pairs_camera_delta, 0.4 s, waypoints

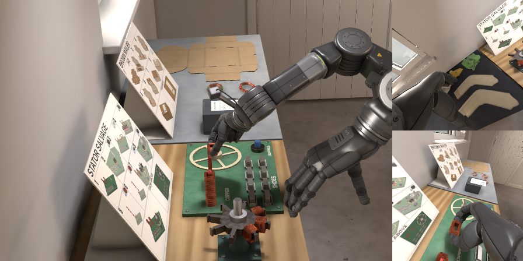R 46 46 1669, -45 81 38, 2 -42 91, 30, tips 15 25 124, 23 70 125, 6 70 125, -10 43 56, -22 42 51. L 214 113 1028, 6 89 45, 100 -6 -1, 96, tips 15 12 123, 21 -106 124, 4 -106 125, -13 -107 122, -28 -104 102. Base. Camera 939, -5 -89 -45

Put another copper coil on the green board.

R: position x=-7 y=-2 z=+11 rotation rx=+2.4 ry=-0.1 rz=-0.1 grip=-14 thumb thumb_x=+1 thumb_y=+18 thumb_z=-5 index index_x=-1 index_y=-8 index_z=-2 middle middle_x=+0 middle_y=-7 middle_z=-2 ring ring_x=+0 ring_y=-1 ring_z=+0 little little_x=+0 little_y=+0 little_z=+0 | L: position x=+0 y=+0 z=+0 | base forward=+0 left=+0 turn_left=+0.0
